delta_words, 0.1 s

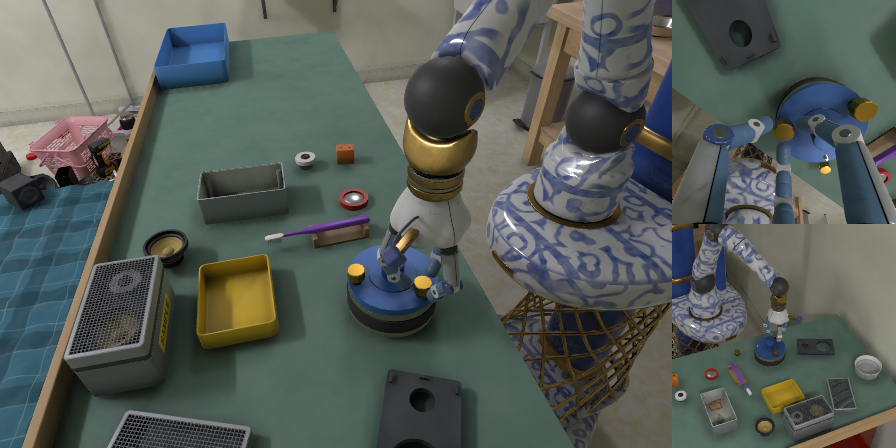R 96 437 393, 1 100 -1, -43 1 90, 30, tips 0 -23 147, 20 12 146, -21 11 146. Base. Camera 1413, -3 65 76, 100 4 0

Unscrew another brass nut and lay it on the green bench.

R down 1 cw 29 open 1t500501499i500500500m500500500 B500500500
